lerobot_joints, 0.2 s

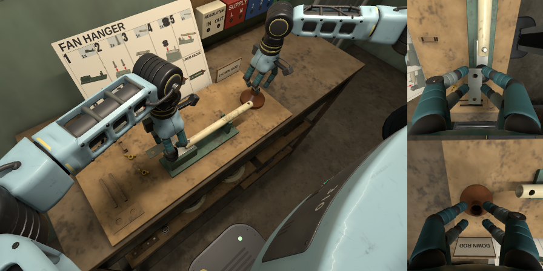R joints 75 70 -86 106 82 -82 -52, 448 -335 95, 0 -1 -100, 3 100 -1, 25, tips 19 -21 131, 19 21 131, -19 21 131, -19 -21 131. L joints 82 24 -90 100 -97 88 -107, 434 35 121, 0 0 -100, -100 5 0, 20, tips 19 18 130, 19 -18 131, -19 -18 130, -19 18 131. Torso joints 755. Base. Camera 161 178 625, 39 -38 -84, -64 -76 5
{"right_j1.pos": 74.9, "right_j2.pos": 70.4, "right_j3.pos": -85.7, "right_j4.pos": 106.0, "right_j5.pos": 81.6, "right_j6.pos": -82.0, "right_j7.pos": -52.3, "right_grip.pos": 22, "right_thumb_x.pos": 18.6, "right_thumb_y.pos": -20.6, "right_thumb_z.pos": 131.1, "right_index_x.pos": 18.6, "right_index_y.pos": 20.7, "right_index_z.pos": 131.2, "right_middle_x.pos": -18.6, "right_middle_y.pos": 21.0, "right_middle_z.pos": 131.3, "right_ring_x.pos": -18.6, "right_ring_y.pos": -21.0, "right_ring_z.pos": 131.2, "left_j1.pos": 82.4, "left_j2.pos": 24.2, "left_j3.pos": -90.4, "left_j4.pos": 99.7, "left_j5.pos": -97.5, "left_j6.pos": 87.8, "left_j7.pos": -107.2, "left_grip.pos": 18, "left_thumb_x.pos": 18.6, "left_thumb_y.pos": 17.9, "left_thumb_z.pos": 130.4, "left_index_x.pos": 18.6, "left_index_y.pos": -18.2, "left_index_z.pos": 130.9, "left_middle_x.pos": -18.6, "left_middle_y.pos": -18.5, "left_middle_z.pos": 130.4, "left_ring_x.pos": -18.6, "left_ring_y.pos": 17.7, "left_ring_z.pos": 130.5, "t1.pos": 754.9, "forward.pos": 0.0, "left.pos": 0.0, "turn_left.pos": 0.0}

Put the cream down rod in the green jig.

{"right_j1.pos": 74.9, "right_j2.pos": 70.4, "right_j3.pos": -85.7, "right_j4.pos": 105.9, "right_j5.pos": 81.6, "right_j6.pos": -82.0, "right_j7.pos": -52.3, "right_grip.pos": 23, "right_thumb_x.pos": 18.6, "right_thumb_y.pos": -20.8, "right_thumb_z.pos": 131.2, "right_index_x.pos": 18.6, "right_index_y.pos": 20.8, "right_index_z.pos": 131.5, "right_middle_x.pos": -18.6, "right_middle_y.pos": 21.4, "right_middle_z.pos": 131.6, "right_ring_x.pos": -18.6, "right_ring_y.pos": -21.3, "right_ring_z.pos": 131.3, "left_j1.pos": 82.3, "left_j2.pos": 22.4, "left_j3.pos": -90.5, "left_j4.pos": 99.5, "left_j5.pos": -97.6, "left_j6.pos": 87.9, "left_j7.pos": -105.4, "left_grip.pos": 5, "left_thumb_x.pos": 18.6, "left_thumb_y.pos": 2.9, "left_thumb_z.pos": 124.5, "left_index_x.pos": 18.6, "left_index_y.pos": 7.5, "left_index_z.pos": 118.7, "left_middle_x.pos": -18.6, "left_middle_y.pos": 5.1, "left_middle_z.pos": 119.6, "left_ring_x.pos": -18.6, "left_ring_y.pos": -6.8, "left_ring_z.pos": 119.2, "t1.pos": 754.9, "forward.pos": -0.1, "left.pos": 0.1, "turn_left.pos": 0.0}
